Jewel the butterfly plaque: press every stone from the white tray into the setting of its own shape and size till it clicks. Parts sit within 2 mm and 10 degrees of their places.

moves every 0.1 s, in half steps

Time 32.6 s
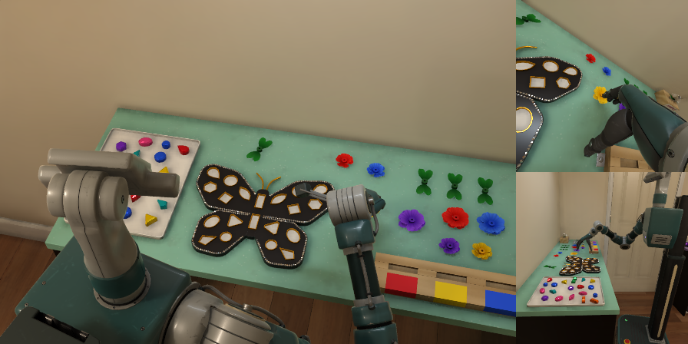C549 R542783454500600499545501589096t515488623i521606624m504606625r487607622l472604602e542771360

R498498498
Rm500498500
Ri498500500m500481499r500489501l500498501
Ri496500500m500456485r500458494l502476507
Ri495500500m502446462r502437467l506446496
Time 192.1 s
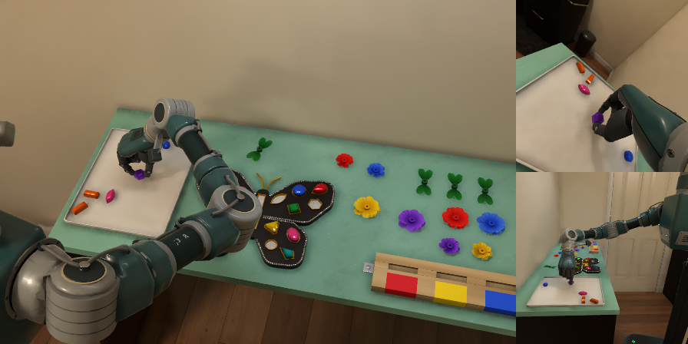C549 R420785499497600501402497520011t515529625i515564625m507545564r490542556l478541552e480733423

R586484479500538500500m500500499r500502499l500501499
R596494477500536500500e562490436
R599498477500536500500e557488433
R599498477500536500500e551490432
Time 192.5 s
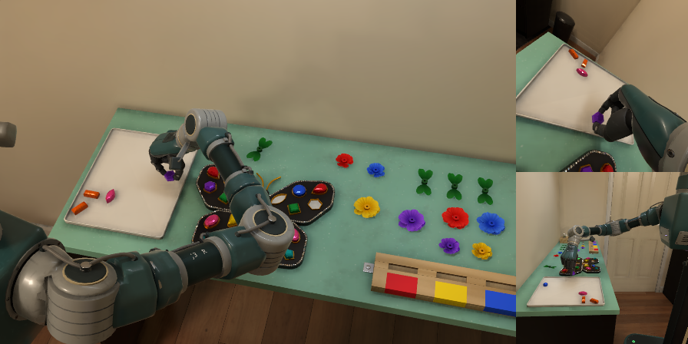C549 R441783494497600502412497546011t515529625i515564625m507545563r490543556l478542551e494732409

R599500477500536500500
R599500477500536500500
R599500477500536498500
R601498476500538498500
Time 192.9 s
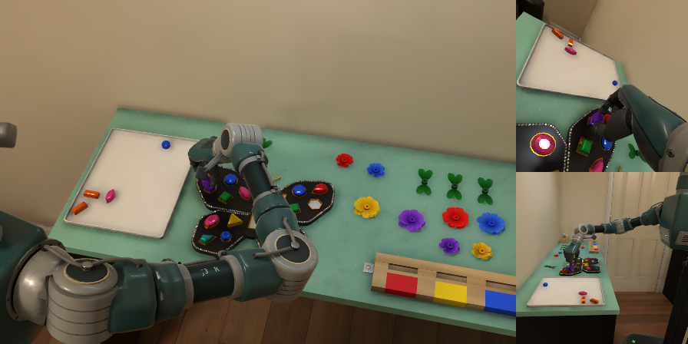C549 R463783489498600503427497569011t515529625i515564625m507545563r490543556l478542551e502730395

R599498477500538500500
R599500475500536500500e523484445
R601500476500536500500e520480452
R601498476500536498500
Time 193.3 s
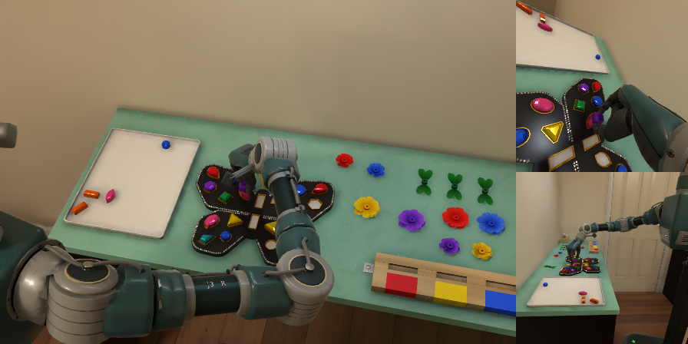C549 R485783484498600503449497586011t515529625i515564625m507545563r490543556l478542551e507727383

R599498477500536498500
R599498477500536498500
R599500477500538500500
R594502478500538500500
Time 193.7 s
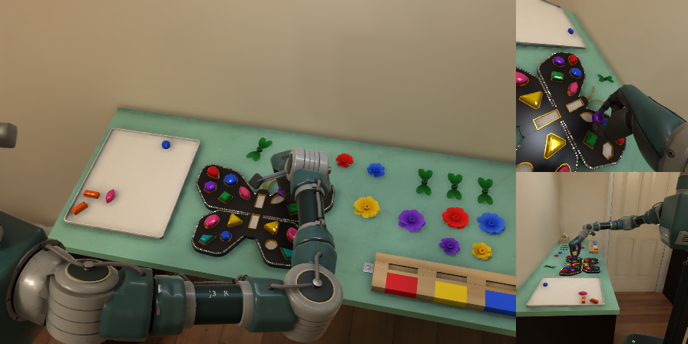C549 R505783480500600503471497596011t515529625i515564625m507545563r490543556l478542551e510724375

R584504479502536498500
R562510485500532498500
R541514491500526498500
R517516495500516498500
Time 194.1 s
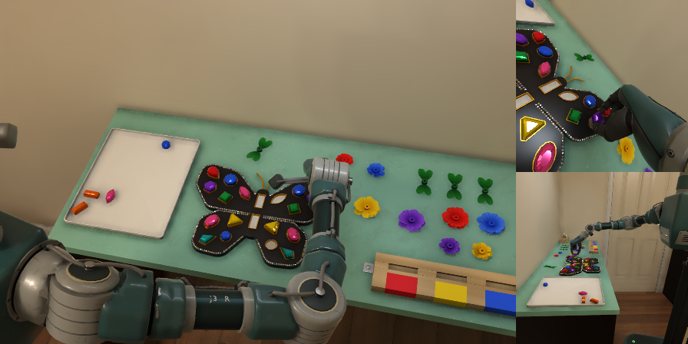C549 R522785476501600503498497600011t515529625i515564625m507545563r490543556l478542551e510724371

R504514497
R498512498
R496508499
Re501498504
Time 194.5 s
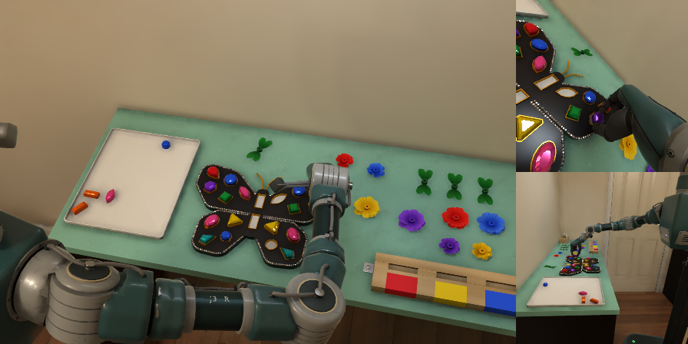C549 R523788476501600503501497600011t515529625i515564625m507545563r490543556l478542551e510725371

hold
R498496500
hold
hold
R498502500500500502500
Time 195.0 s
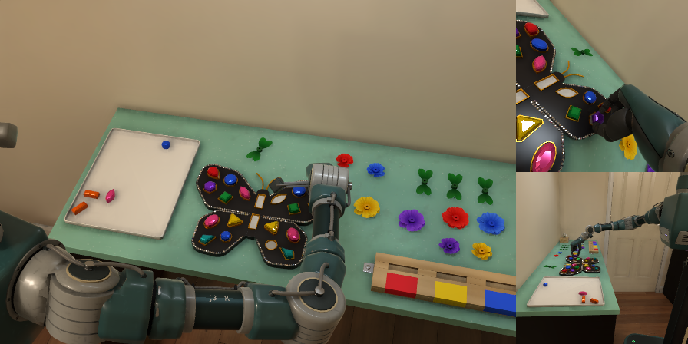C549 R523788476501600503500497600011t515529625i515564625m507545563r490543556l478542551e510724371

R498504500500498502500
R498508500
R498508498
hold
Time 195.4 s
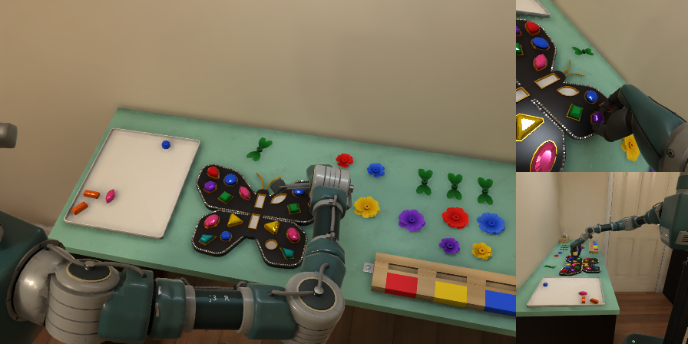C549 R523790476500600503499497600011t515528625i515563625m507545563r490543556l478542551e510725372

hold
Rt500506498i501494498
Rt500499500i500499500
R498498500i500501500
Rt500499500i500502500
Rt500498500i500502500
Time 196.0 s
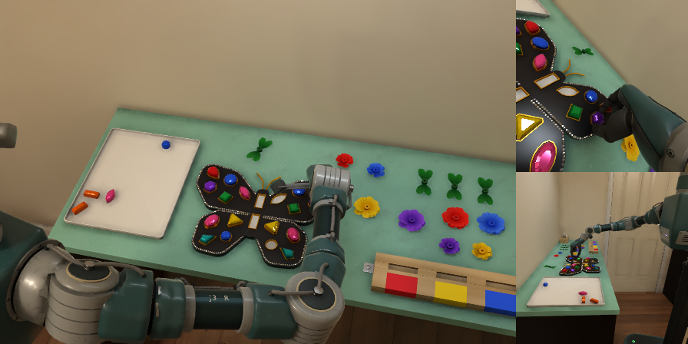C549 R523790476500600503499497600014t515526625i515565626m507545563r490543556l478542551e510725372

R498494498t500497500i500503500
R498486498t500495500i500504500m500499504r500498504l500499503
R496478501t500497500m500499506
R495478509t500499500i500502500m500500506r500498507l501498506
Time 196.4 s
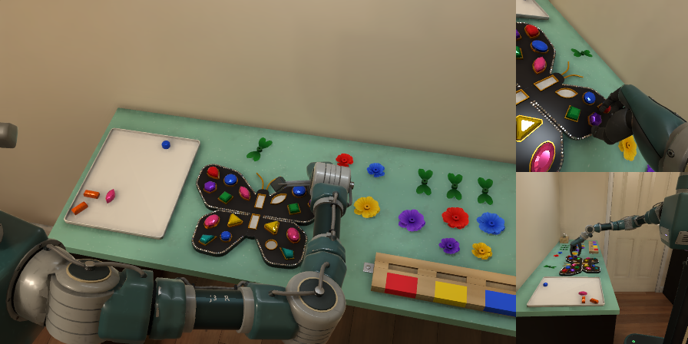C549 R523787477500600503500497600019t515522625i515570626m507544567r490541559l478541553e510724372

R497482519t500501500m500500506r500500504l500499503
R499490527m500500505r500500504l500500503
R499496529m500499504l500500502
R497506519m499500502r500500502
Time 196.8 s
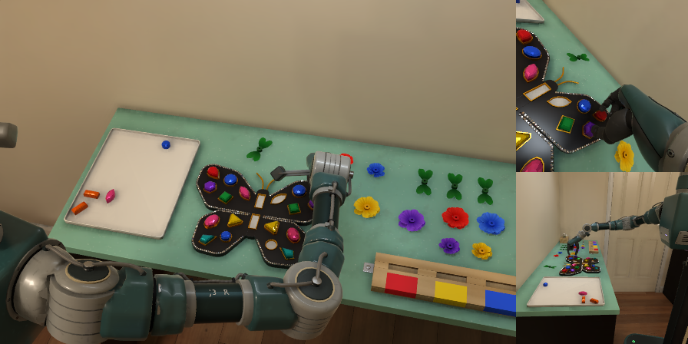C549 R523785482500600503499497600019t515523625i515570626m507543573r490541564l478540558e509724376

R497512507r500500502l501500501
R498516498m500500501l501500501
R497520496r500499501
R498524498500500500500l500499501
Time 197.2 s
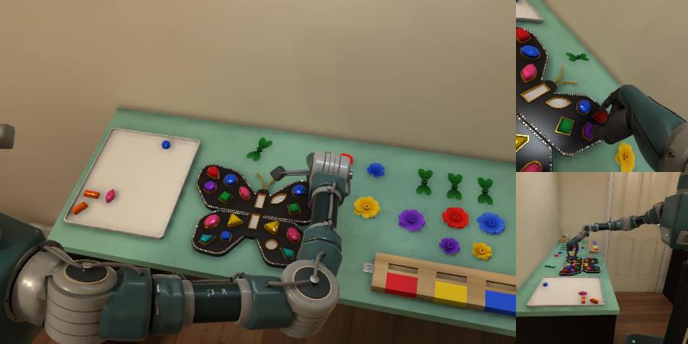C549 R523786483500600503500497600019t515523624i515570626m506543574r490540566l479540559e509725378

R498526498
R497526496
Rt499502500
Rt499502500
Rt499502500
R497522496
R497508496t499503500
